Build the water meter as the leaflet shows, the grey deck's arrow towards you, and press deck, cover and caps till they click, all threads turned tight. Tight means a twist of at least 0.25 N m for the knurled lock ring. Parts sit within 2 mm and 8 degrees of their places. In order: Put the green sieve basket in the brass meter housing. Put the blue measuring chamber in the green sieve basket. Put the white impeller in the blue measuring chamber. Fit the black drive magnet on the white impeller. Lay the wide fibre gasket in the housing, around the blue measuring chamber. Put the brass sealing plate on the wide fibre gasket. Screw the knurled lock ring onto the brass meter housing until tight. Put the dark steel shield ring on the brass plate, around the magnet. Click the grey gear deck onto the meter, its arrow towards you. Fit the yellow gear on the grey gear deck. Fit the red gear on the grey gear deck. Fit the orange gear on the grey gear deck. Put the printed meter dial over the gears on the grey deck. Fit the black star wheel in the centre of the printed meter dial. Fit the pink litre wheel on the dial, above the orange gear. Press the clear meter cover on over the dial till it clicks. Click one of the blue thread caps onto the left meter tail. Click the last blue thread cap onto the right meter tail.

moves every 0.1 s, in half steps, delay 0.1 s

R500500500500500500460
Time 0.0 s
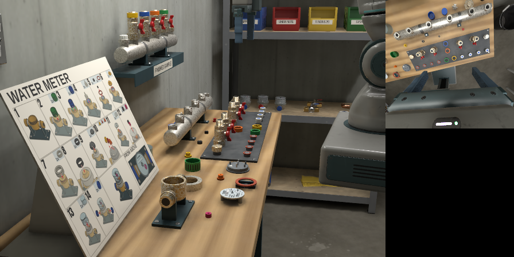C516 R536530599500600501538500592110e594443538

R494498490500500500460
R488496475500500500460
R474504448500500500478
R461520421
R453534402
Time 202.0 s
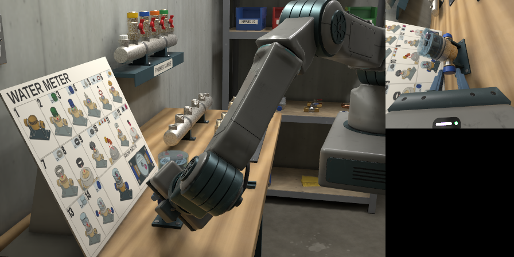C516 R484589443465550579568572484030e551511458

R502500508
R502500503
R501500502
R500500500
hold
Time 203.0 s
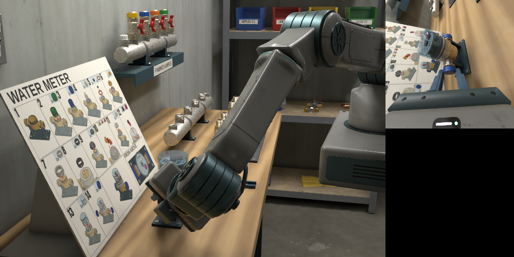C516 R484589443467550580568572484038e551517456

hold
hold
R499498503
hold
hold
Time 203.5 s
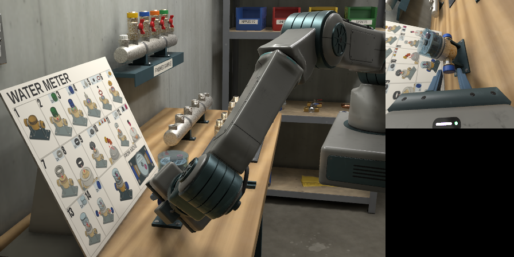C516 R484589442466550580568572484036e551517456

R498500501
hold
R502498499
R507492489
R514482476
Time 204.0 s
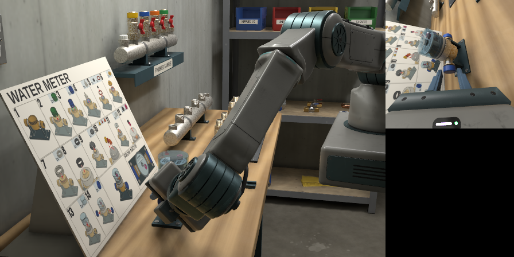C516 R484588441466550580568572484036e551517456

R527460463492504502500
R541438458483506503540
R552420466474508503540
R553414476471508503527e529394522
R548420486476506502500
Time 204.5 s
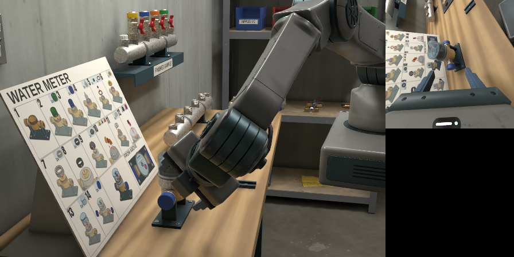C516 R496569432469563571565569467080e557500457

R541436490480506502500
R528456493
R514472496494502501500
R508488498
hold
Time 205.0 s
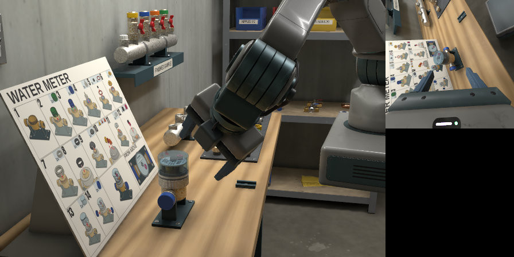C516 R502561431470568566563567460080e561488462

hold
hold
hold
hold
hold
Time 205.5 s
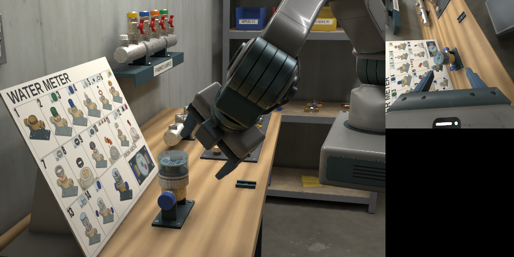C516 R502561431470568567563567460080e561488462

hold
hold
hold
hold
hold
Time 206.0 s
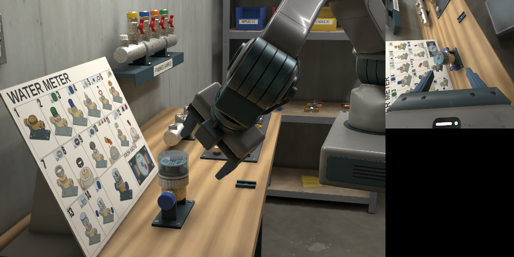C516 R502561431470568567563567460080e561488462

hold
hold
hold
hold
hold
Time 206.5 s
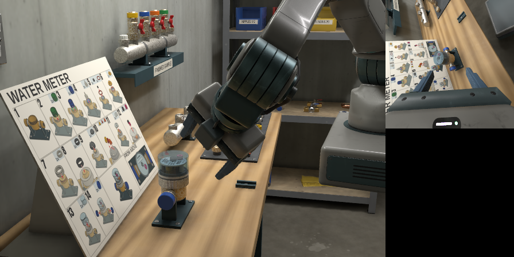C516 R502561431470568567563567460080e561488462

done
